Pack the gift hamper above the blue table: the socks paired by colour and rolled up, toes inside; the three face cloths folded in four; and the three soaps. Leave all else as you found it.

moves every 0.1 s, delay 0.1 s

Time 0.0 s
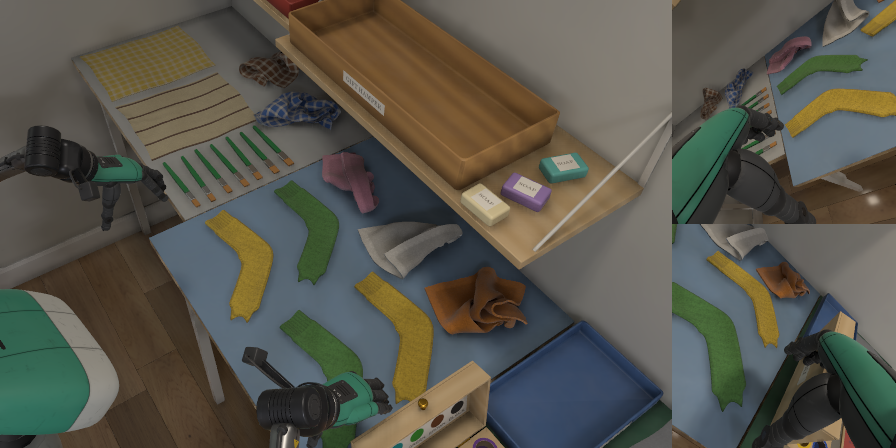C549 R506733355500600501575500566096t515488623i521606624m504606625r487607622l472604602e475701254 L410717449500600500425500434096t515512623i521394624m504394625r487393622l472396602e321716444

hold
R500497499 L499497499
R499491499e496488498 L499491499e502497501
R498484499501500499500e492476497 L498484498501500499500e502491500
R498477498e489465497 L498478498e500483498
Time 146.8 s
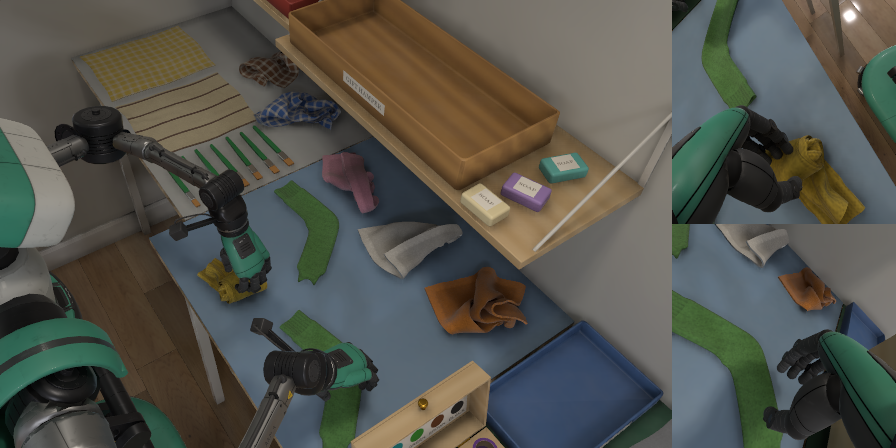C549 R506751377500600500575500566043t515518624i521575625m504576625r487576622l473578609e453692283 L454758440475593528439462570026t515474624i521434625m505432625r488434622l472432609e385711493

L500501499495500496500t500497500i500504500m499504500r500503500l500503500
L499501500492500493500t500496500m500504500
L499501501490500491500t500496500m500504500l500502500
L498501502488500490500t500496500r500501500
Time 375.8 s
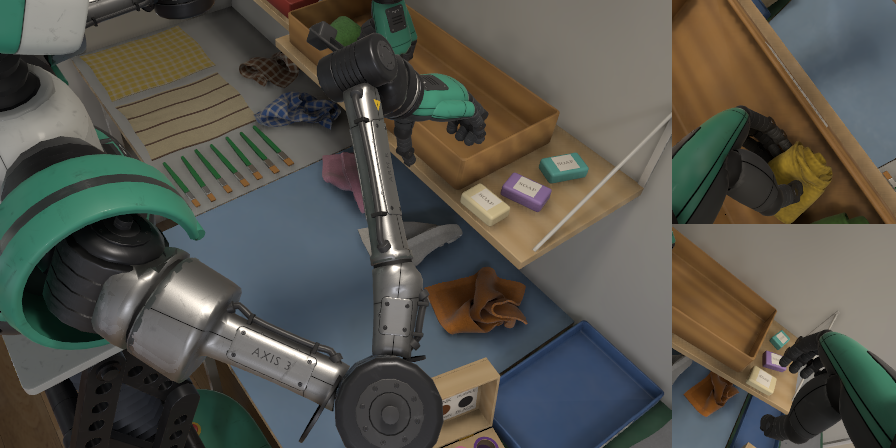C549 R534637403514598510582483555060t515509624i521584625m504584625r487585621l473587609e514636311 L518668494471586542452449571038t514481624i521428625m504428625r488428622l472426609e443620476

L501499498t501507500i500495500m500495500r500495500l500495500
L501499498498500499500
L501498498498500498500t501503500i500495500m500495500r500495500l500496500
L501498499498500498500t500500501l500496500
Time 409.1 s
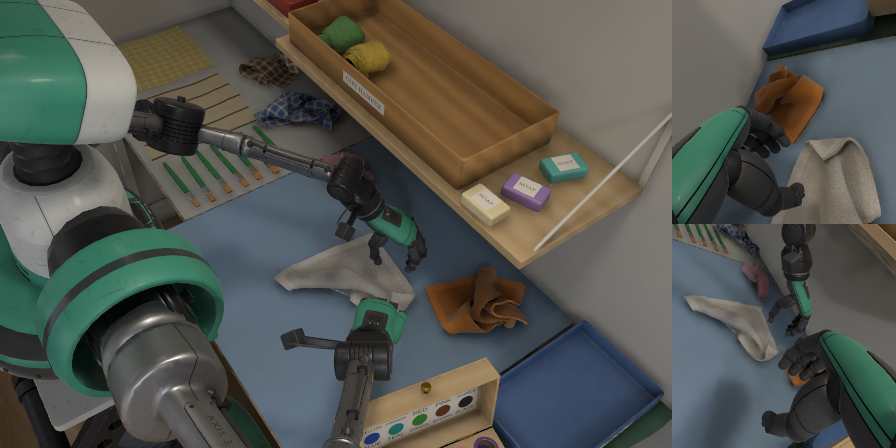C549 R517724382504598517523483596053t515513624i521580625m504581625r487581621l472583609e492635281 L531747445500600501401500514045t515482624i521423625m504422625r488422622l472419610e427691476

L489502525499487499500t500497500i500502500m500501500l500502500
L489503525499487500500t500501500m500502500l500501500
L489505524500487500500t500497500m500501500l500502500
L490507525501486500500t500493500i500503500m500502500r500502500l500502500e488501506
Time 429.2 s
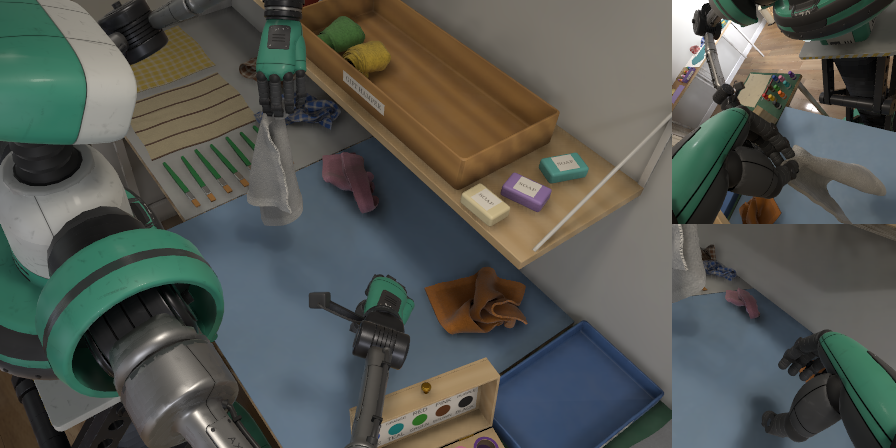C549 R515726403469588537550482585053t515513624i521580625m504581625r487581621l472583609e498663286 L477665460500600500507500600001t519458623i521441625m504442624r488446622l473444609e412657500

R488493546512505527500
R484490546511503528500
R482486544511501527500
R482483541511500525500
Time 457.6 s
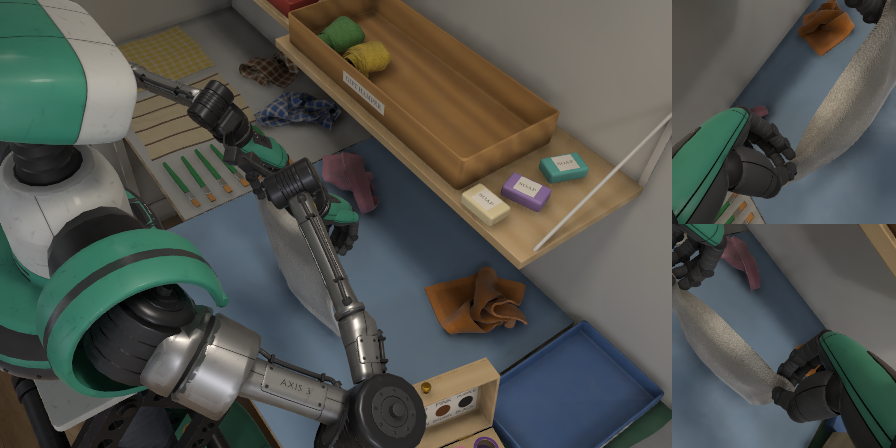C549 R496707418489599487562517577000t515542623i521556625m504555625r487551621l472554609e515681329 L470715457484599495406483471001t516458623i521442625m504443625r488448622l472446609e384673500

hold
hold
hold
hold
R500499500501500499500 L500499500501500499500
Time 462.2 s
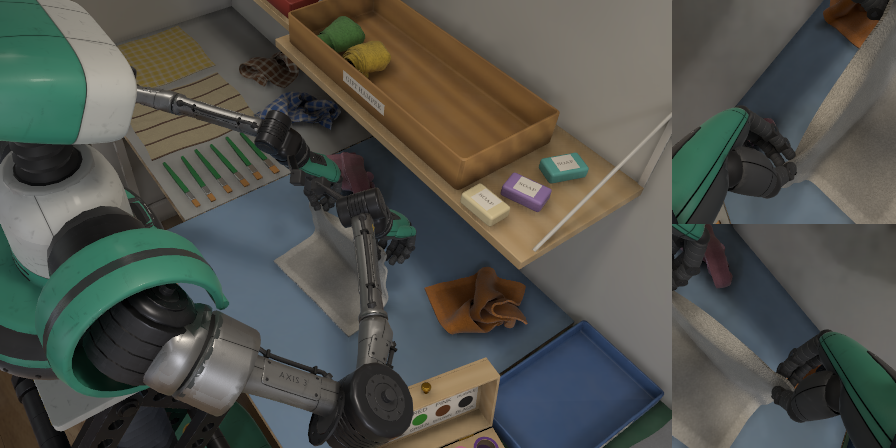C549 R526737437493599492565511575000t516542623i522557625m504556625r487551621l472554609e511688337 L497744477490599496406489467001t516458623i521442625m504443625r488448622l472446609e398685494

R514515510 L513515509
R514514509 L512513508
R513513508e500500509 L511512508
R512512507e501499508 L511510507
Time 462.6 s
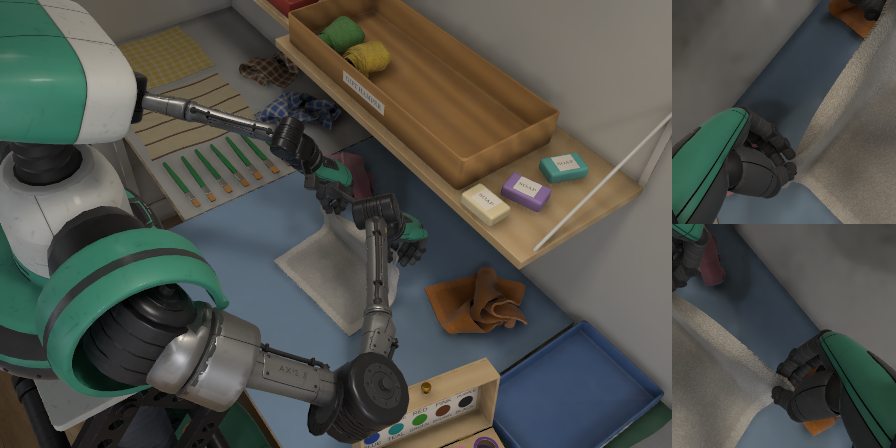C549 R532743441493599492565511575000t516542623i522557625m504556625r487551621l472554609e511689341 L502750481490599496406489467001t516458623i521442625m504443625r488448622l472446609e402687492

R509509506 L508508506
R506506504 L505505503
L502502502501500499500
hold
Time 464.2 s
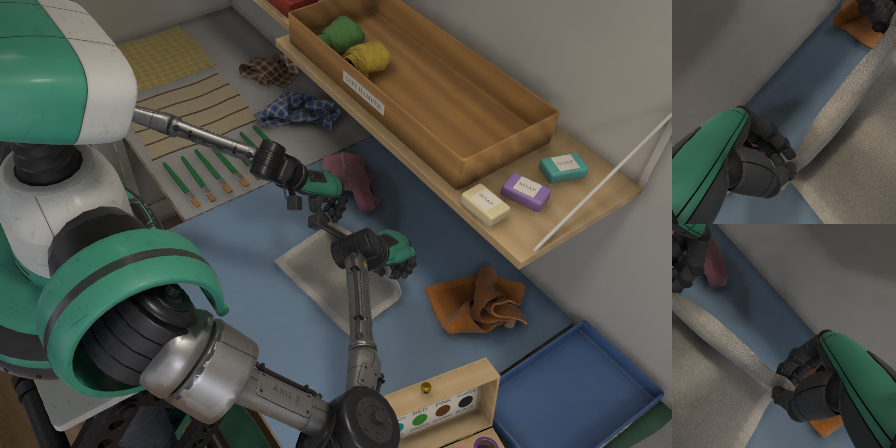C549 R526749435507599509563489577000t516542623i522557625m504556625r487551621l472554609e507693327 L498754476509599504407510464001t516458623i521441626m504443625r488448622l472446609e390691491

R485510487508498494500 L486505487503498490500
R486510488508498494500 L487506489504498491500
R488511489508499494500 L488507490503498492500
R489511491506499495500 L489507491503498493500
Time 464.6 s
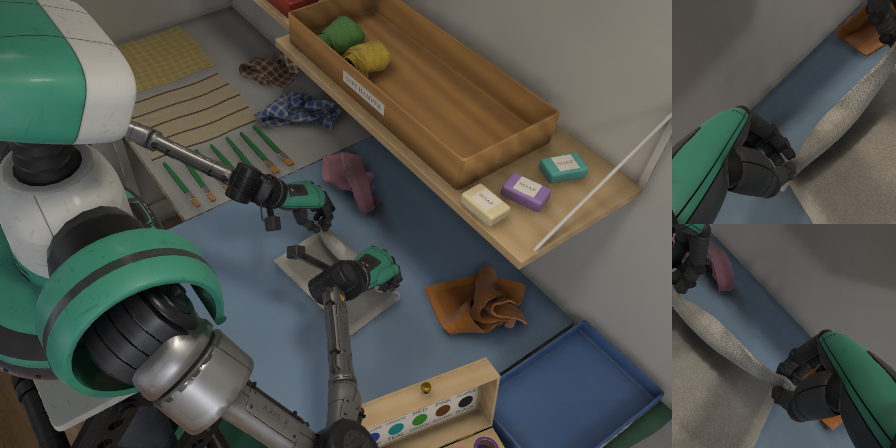C549 R521752431514597519560476577000t516543623i522557625m504556625r487551621l472554609e503695320 L494756472521597509410523462000t516458623i521441626m504443625r488448622l472446609e385693489

R490511492505498496500 L490507492503498493500
R491511493505498496500 L491508492503498494500
R492511493506498496500 L491508492502498494500
R493510493505499497500 L492508493502499495500
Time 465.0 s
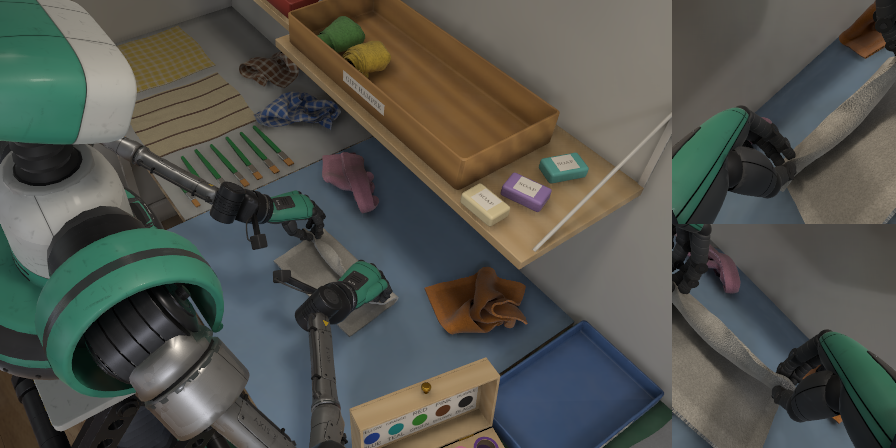C549 R517758427521594528555465576000t516543623i522557625m504556625r487551621l472554609e496698313 L490759469531594514415534461000t516457623i521441626m504443625r488448622l472446609e378698484

R493510493504499497500 L492507494502499495500
R494509495504499497500 L493507494502499496500
R494508496503499498500e494503495 L493507494501499497500
R495506496502499499500 L495505496501499498500
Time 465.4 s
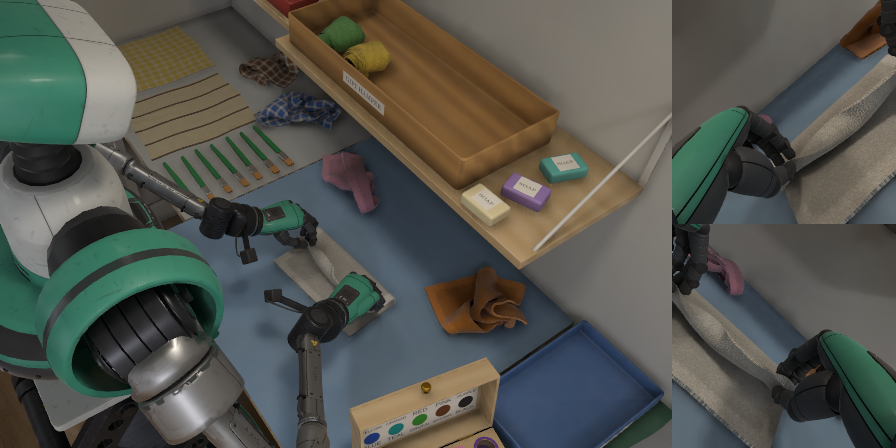C549 R514761425523591533553459574000t516543623i522557625m504556625r487551621l472554609e492700310 L487762466536592517417540461000t516457623i521441626m504443625r488448622l472446609e375700482

R497504497502499499500 L497504497501499498500
R499502499
L499501499
hold
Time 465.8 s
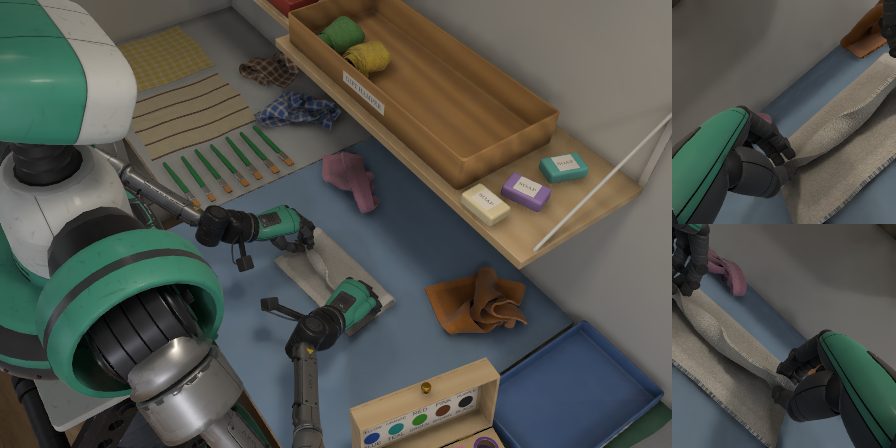C549 R513763425524590535552457574000t516543623i522557625m504556625r487551621l472554609e491701309 L486763465538591518418542460000t516457623i521441626m504443625r488448622l472446609e374701480

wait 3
L499500500
R499500500 L498500499
R499500499 L497500498
R499501499 L497500497
R499501499 L496501497
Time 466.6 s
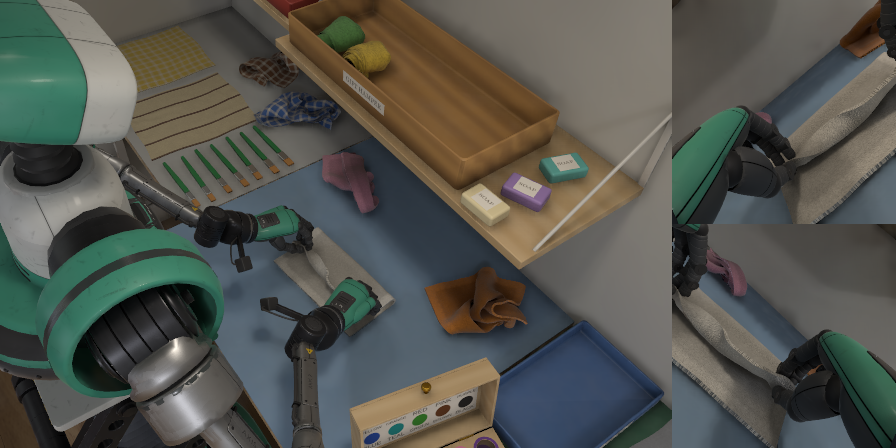C549 R513763424524590535552457574000t516543623i522557625m504556625r487551621l472554609e491701309 L485763465538591518418542460000t516457623i521441626m504443625r488448622l472446609e373701480

L496501497
R499500499 L497500498
R499500500499500500500 L498500498500499500500
hold
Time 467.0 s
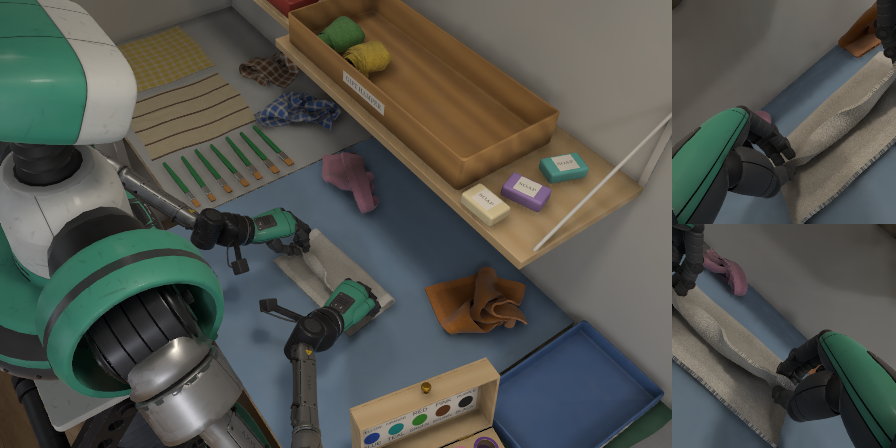C549 R512763424524591535552458574000t516543623i522557625m504556625r487551621l472554609e491701309 L484763464538591519418542460000t516457623i521441626m504443625r488448622l472446609e372701480

R500500500
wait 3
Rt501511496 Lt501490496i499509497
Rt500507498i499493498m500498499r500502500l500501500 Lt501492497i499508497m500503499
Rt499496500i499499499m500502500r500507500l500506500
R499499499t499492501i499502499m500504500r500509500l501507500 L499500499t500497499i500505498m500501499r500497500l500498500
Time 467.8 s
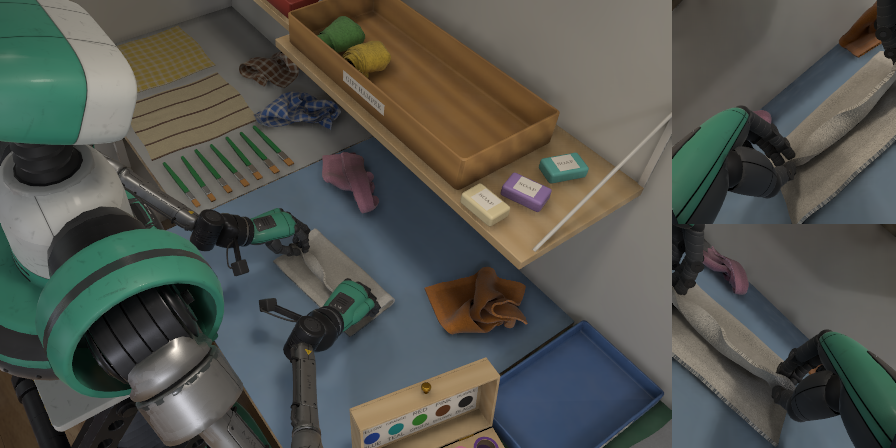C549 R512763424524591534552458575000t516543623i522557626m504556625r487552621l472554609e491701309 L484764464538591519419542460001t516458623i521441626m504443625r488448622l472446609e372702480

Rt499491502i500503500l500507500 Lt500505501i500501499m500498500r500493500l500494500
R498500499t500489501i500507500m500506500r500507500l500507500 L498499499t499512502i500496500m500495500r500489500l500490500
R498500498t500494500i500504500m500504500 L498499499t499510501i500498500m500497500r500493500l500493500
R498499498499500501500t500494500i500506500m500506500r500506500l500506500 L498499498499500501500t500511500i500493500m500493500r500492500l500492500
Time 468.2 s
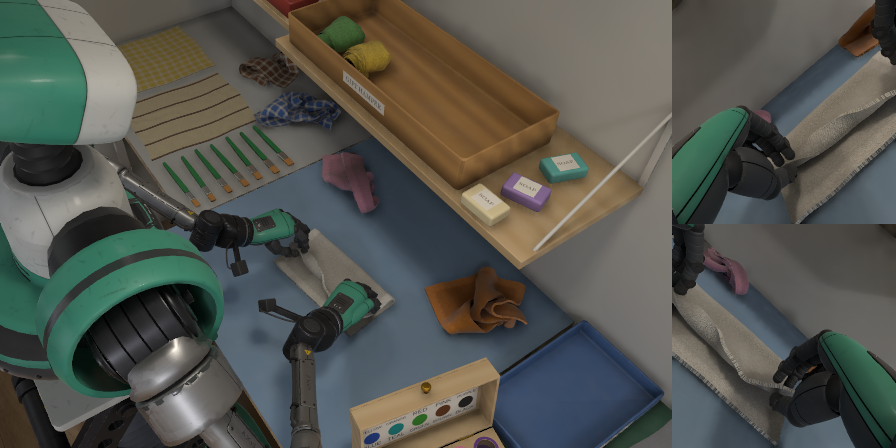C549 R512763424524591534552458575013t515533624i521561625m504561625r487561621l473563609e490701308 L483764463538591519419542460007t515463624i521441625m504440625r488441622l472440609e372702480

R499499498498500502500t500498500i500503500m500503500r500503500 L499499498499500503500t500503500i500498500m500498500r500498500l500497500
R499499499496500503500t500494500i500506500m500506500r500506500l500506500 L499498499498501504500t500506500i500493500m500493500r500494500l500493500e504495506
R498498499495500503500t500496500i500503500m500503500r500504500l500504500 L498499499498501505500t500503500i500496500m500497500r500497500l500496500
R497498498495500503500t500493500i500506500m500506500r500507500l500506500 L497499498497500505500t500508500i500492500m500492500r500492500l500492500
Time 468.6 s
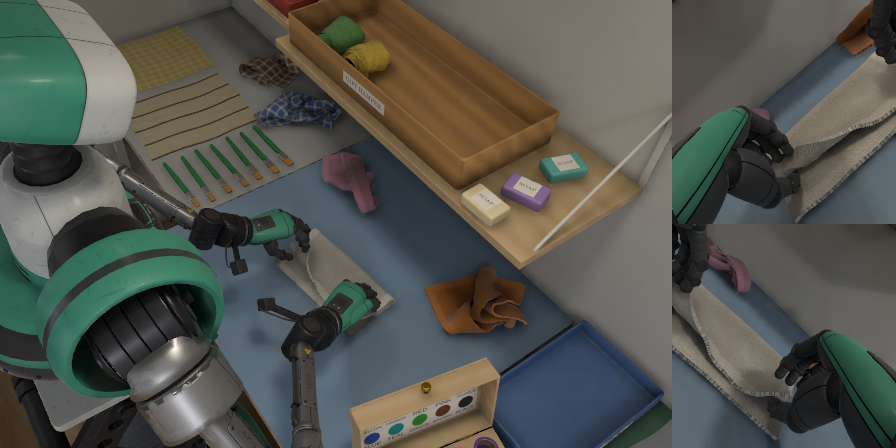C549 R511763423521593531553463576027t515526624i521568625m504568625r487568621l473570609e493699309 L482763462534593517417538459025t515473624i521433625m504433625r488433622l472431610e373700481

R497498497496500503500t500497500i500503500m500503500r500503500l500503500 L497499497497500505500t500503500i500498500m500498500r500497500l500498500
R497498497496500503500t500494500i500507500m500507500r500506500l500506500 L496498497498500505500t500507500i500494500m500493500r500493500l500494500
R496498498495500503500t500497500i500503500m500503500r500503500l500503500 L496498497498500505500t500503500i500497500m500497500r500497500l500497500
R496498498496500503500t501495500i500505500m500505500r500505500l500505500 L497498498498500504500t500506500i500494500m500494500r500494500l500494500
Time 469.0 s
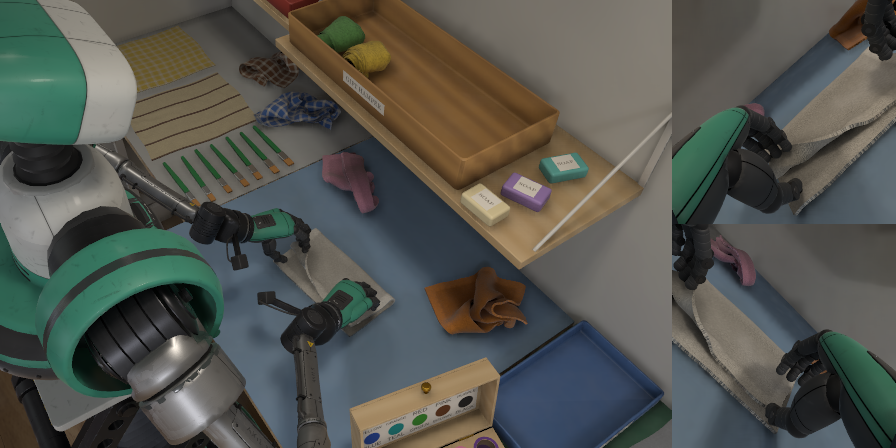C549 R510762422518595526554469578037t514521624i521573625m504573625r487573621l473575609e494698309 L481763461528595513415531458035t515478624i521429625m504428625r488427622l472426610e373699482

R498499498497500502500 L498499499498500503500
hold
hold
Rt500499500
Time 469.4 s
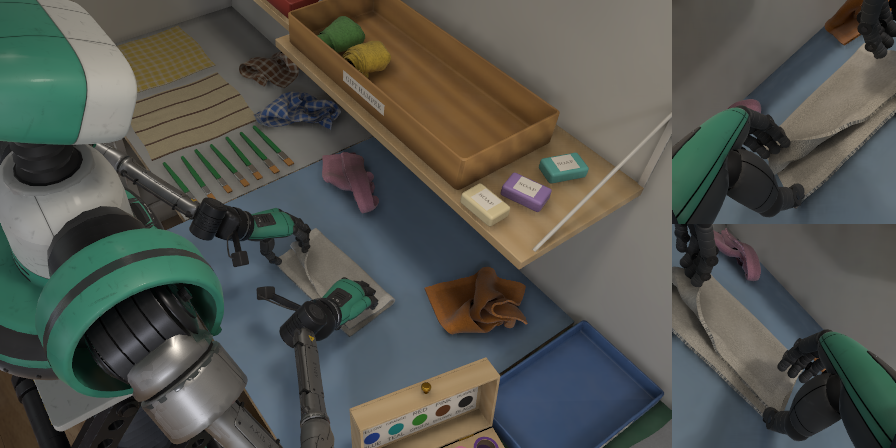C549 R509762421515597521555474579046t515517624i521577625m504577625r487578621l473580609e496697309 L480763460524597511413526457046t515483624i521423625m503422625r488422622l472420610e374699483

R500499500
hold
R500497500499500501500 L500498500500500501500
R500494499498500502500t500499500i500501500m500501500r500501500l500501500 L500497500499500502500
R501491499497500502500 L501496501499500503500
R502489499497500502500t500499500i500501500r500501500l500501500 L501495501499500504500
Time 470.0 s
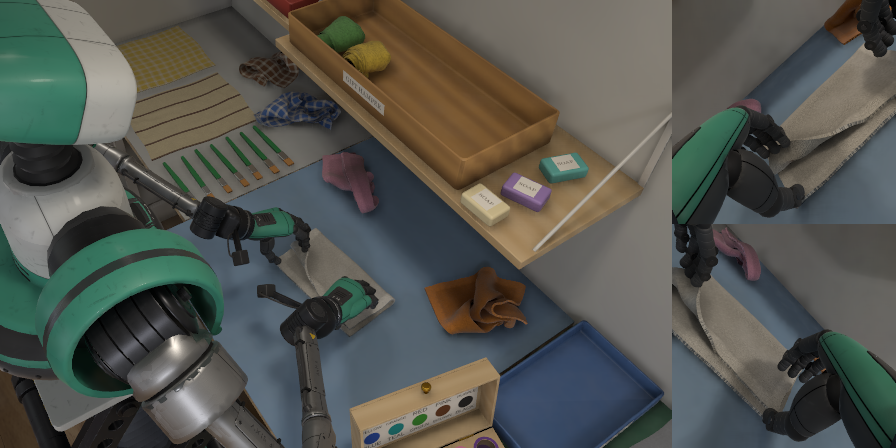C549 R509760421513597519556476580048t515516624i521578625m504578625r487578621l473581609e497696309 L480762460522597510413524457046t515484624i521423625m503422625r488422622l472420610e374698484

R501488499496500503500 L501494501498500505500
R501488498496500503500t500499500i500501500m500501500r500501500l500501500 L500495501498500505500
R501489498496500503500 L500495501498500504500
R502488498496500503500t500499500i500501500m500501500r500501500l500501500 L500495500498500504500
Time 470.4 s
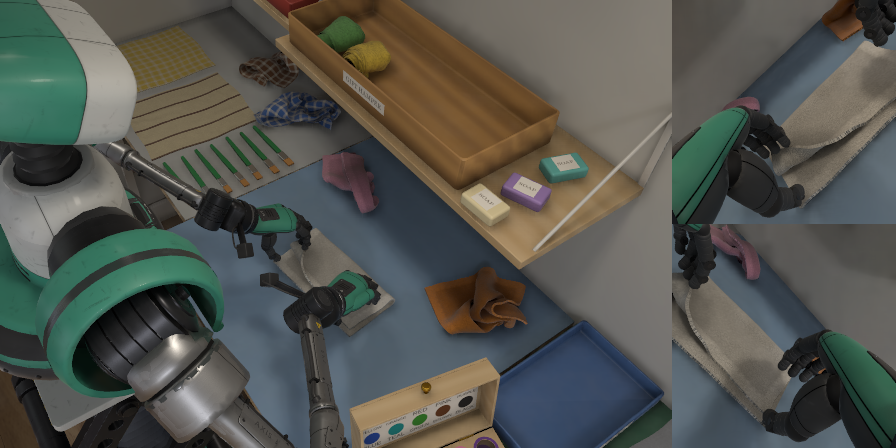C549 R509756420510599514556483581049t515515624i521579625m504579625r487579621l473581609e500693310 L480760461515599508412517457046t515484624i521423625m503422625r488422622l472420610e376697485

R501488498496500503500t500499500 L500495500498500505500
R501489499496500503500t500499500i500501500m500501500r500501500l500501500 L500495500498500504500
R501491499497500502500 L500496501499500503500
R501494499498500501500e506494502 L500497501499500502500
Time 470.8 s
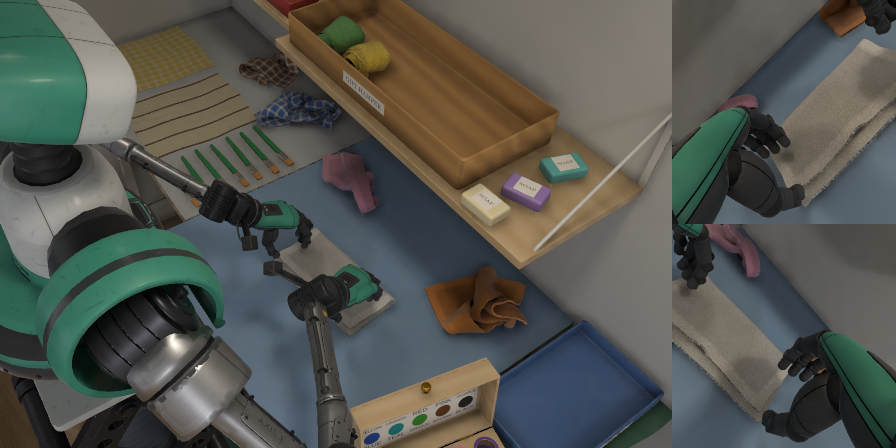C549 R510751419506599509557490581051t515514624i521580625m504580625r487580621l473583609e502691311 L479758461510599505411511456046t515484624i521423625m503422625r488422622l472420610e378696486

R500497499
hold
R499500500
hold
R499499501500499500500 L499499501500501500500
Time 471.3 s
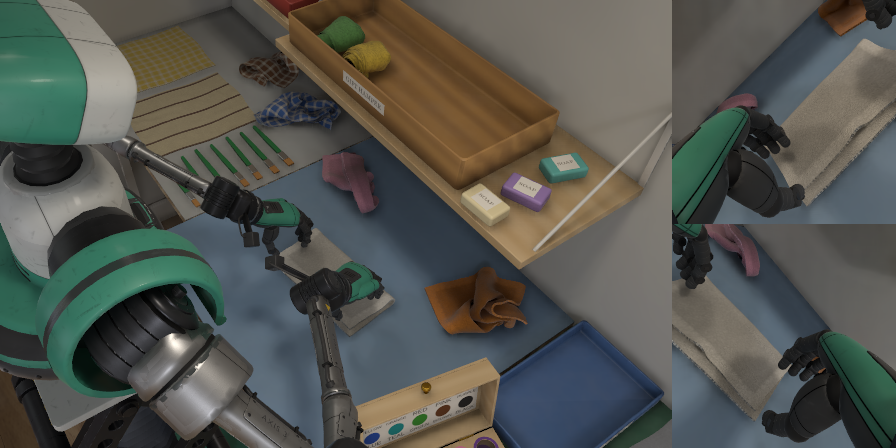C549 R510750419505600507557491582051t515514624i521580625m504580625r487580621l473583609e503690311 L479757461508600504411509456046t515484624i521423625m503422625r488422622l472420610e378696486

R499498503499496501500 L497497503500502500500
R499496506499492501500 L494495506500503500500
R499494509498488500500 L491492509500505500500
R498494510498485500500 L489490512500506501500
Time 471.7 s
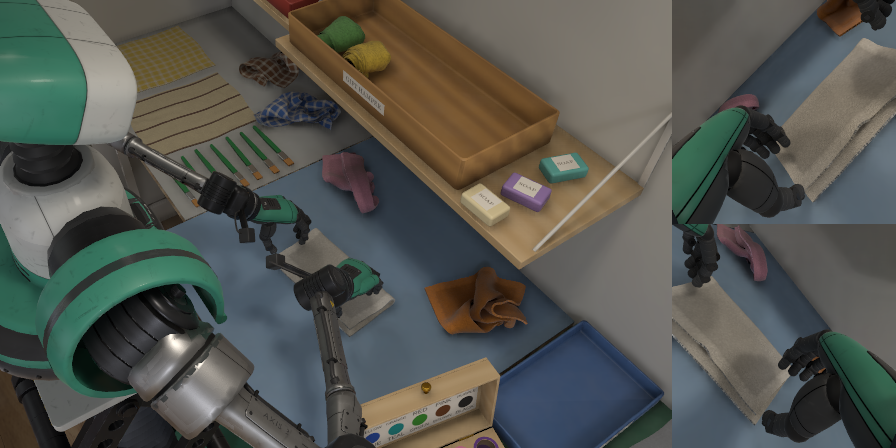C549 R509749421504600506548493587052t515514624i521580625m504580625r487580621l473583609e505688312 L477756463508600504409509460046t515484624i521423625m503422625r488422622l472420610e375692489

R497494512498484501500 L489489513500507501500
R497495512498484501500 L489489512500507500500
R497495512498484501500 L489489512500507500500
R497496512498483501500 L490489511500507500500
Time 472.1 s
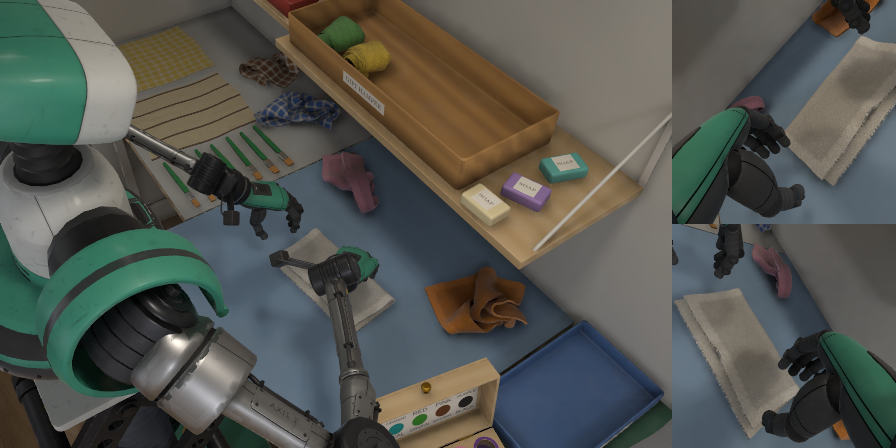C549 R508747425502600504529496596052t515514624i521580625m504580625r487580621l473583609e508686316 L473751468508600503405509469046t515484624i521423625m503422625r488422622l472420610e370686492

R497497512498483501500 L490489511499506500500
R497498512498484501500 L490489511499506500500
R497499513498484501500 L490490512500507500500
R497500513498484500500 L491490511500509500500
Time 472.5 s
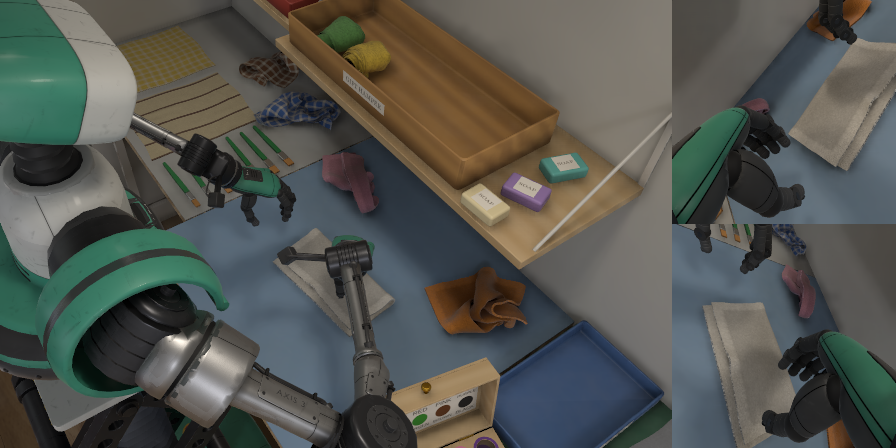C549 R506746431499600501502499600052t515514624i521580625m504580625r487580621l473583609e512683323 L468746473509600502403509479046t515484624i521423625m503422625r488422622l472420610e364675496

R497501512499483500500 L491490511500511499500
R496501512500483500500 L491490511499512498500
R496502513500484500500 L491490511499512498500
R496504513500484500500 L492489511500512498500
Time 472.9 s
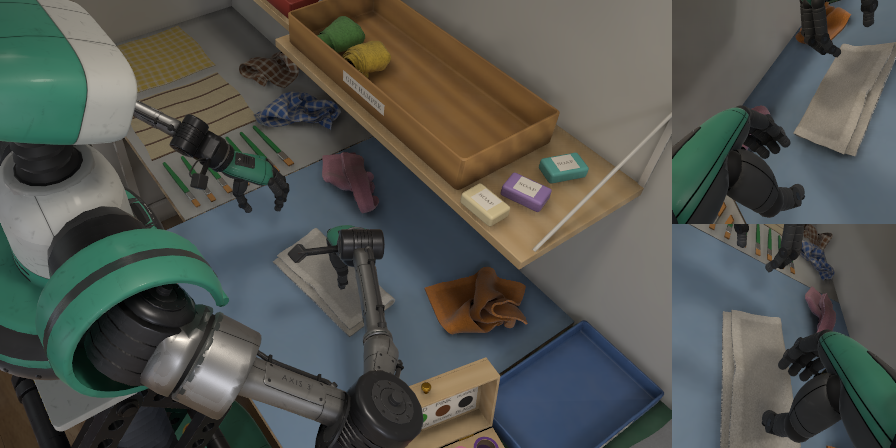C549 R505746436500600500481500598052t515514624i521580625m504580625r487580621l473583609e514683329 L465743477511599500401511494046t515484624i521423625m503422625r488422622l472420610e360668497

R496505513500483500500e502499520 L492489511500512498500
R496505513500483500500m500499500l500499500e501500521 L493490511500512498500
R496506513500484500500e500502522 L493490511500512498500
R497508513500484500500 L494490511499512498500
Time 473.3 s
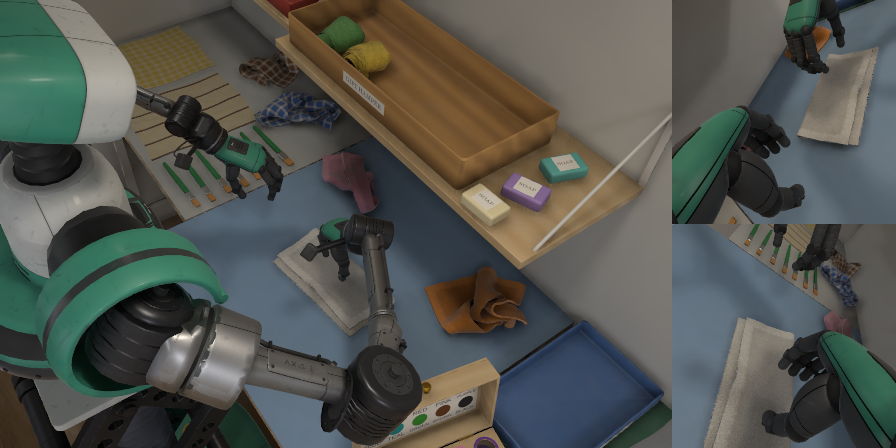C549 R503748442499600500458500591051t515514624i521580625m504580625r487580621l473582609e515683338 L462738481513599499402513511046t515484624i521423625m503422625r488422622l472420610e356660497

R497509514500483500500 L494490511499512498500
R496508514501484500500i500499500r500499500 L495490510500512498500
R496507511501488500500t500501500 L496493508500510499500
R498505506500492500500 L498495504500507499500
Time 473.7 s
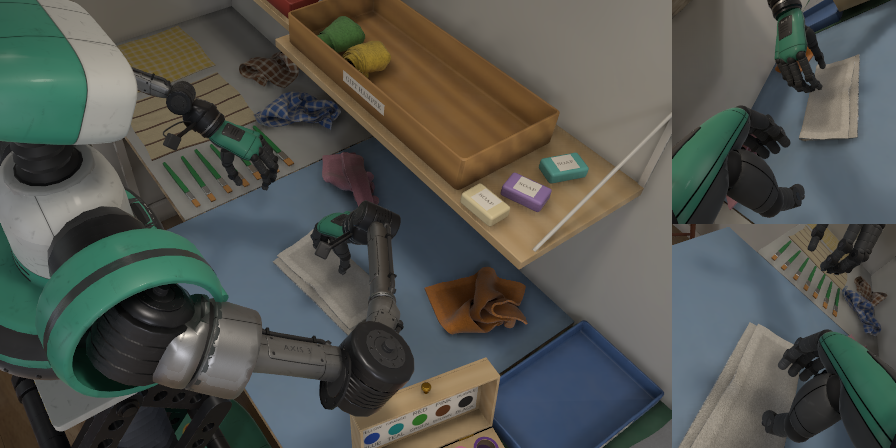C549 R502752447499600500438499579051t515514624i521580625m504579625r487580621l473582609e513685348 L460734486516599496405516528046t515484624i521423625m503422625r488422622l472420610e354655496

R499503503500496500500 L499497501
hold
R500500499
hold
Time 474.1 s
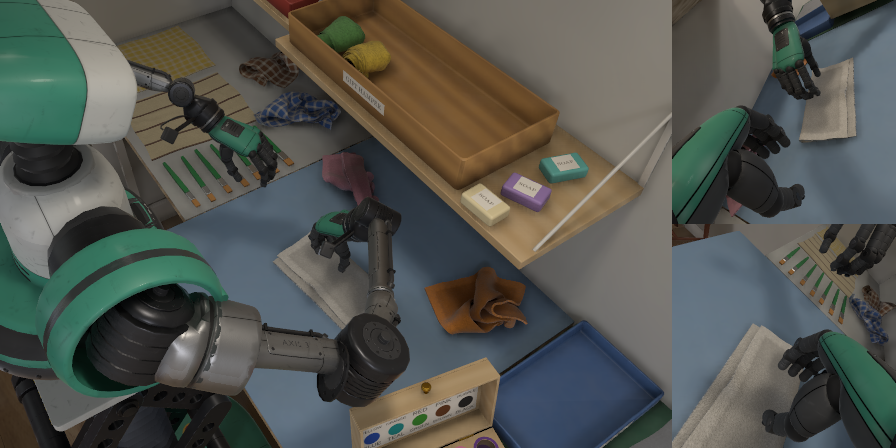C549 R501753449499600500434499575050t515514624i521579625m504579625r487580621l473582609e512686352 L459733486516599495407517532046t515484624i521423625m503422625r488422622l472420610e354655496

hold
R501504500
R503510500500500499500t500499500i500501500m500501500r500501500l500501500
R503515500
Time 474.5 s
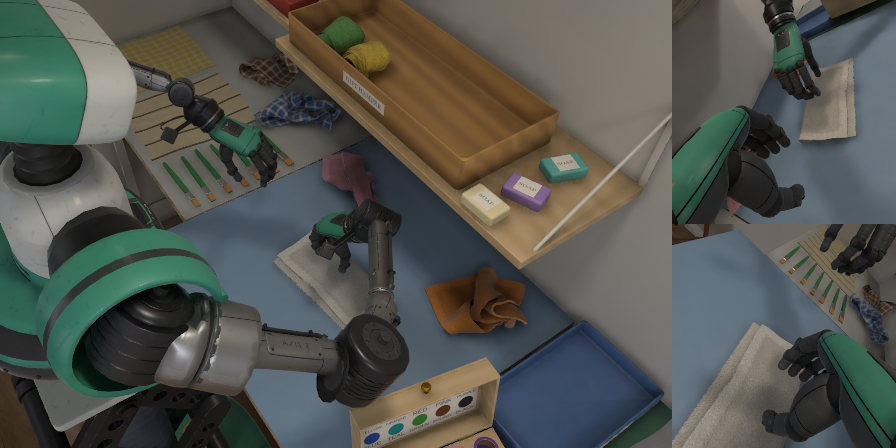C549 R502754448499600500434500575050t515514624i521579625m504579625r487580621l473582609e512686351 L459733486516599495407517532046t515484624i521423625m503422625r488422622l472420610e354655496

R504517500
R503516501500501500500
R501514501
R500512500
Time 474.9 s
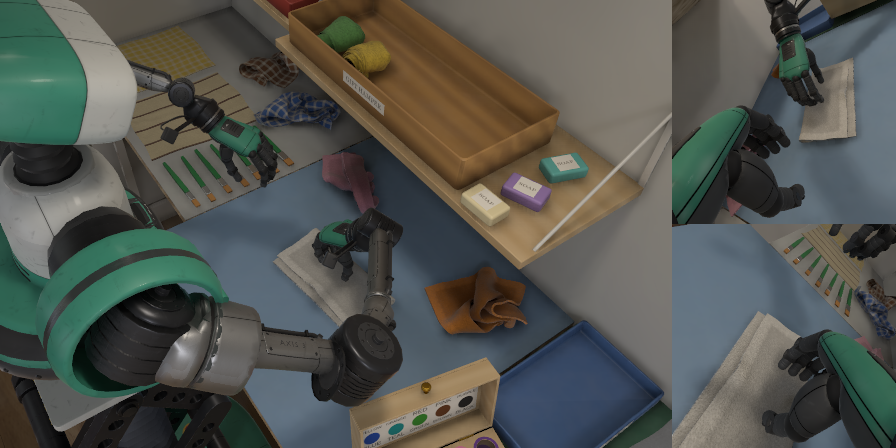C549 R503762449500600500435500576052t515514624i521580625m504580625r487580621l473583609e509689354 L459733486516599495407517532046t515484624i521423625m503422625r488422622l472420610e354655496

R500510500
R500507500
R500504500
hold
